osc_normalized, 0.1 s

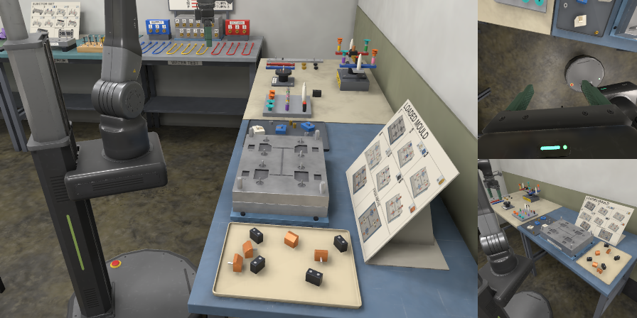R 412 304 348, -1 0 -100, -15 -99 0, 98. Base. Camera 104 -1207 687, 23 84 -49, 96 -28 -2

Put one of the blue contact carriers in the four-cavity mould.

[0.125, -0.065, -0.033, 0.002, 0.003, -0.110, -0.27, 0.000, 0.000, 0.000]
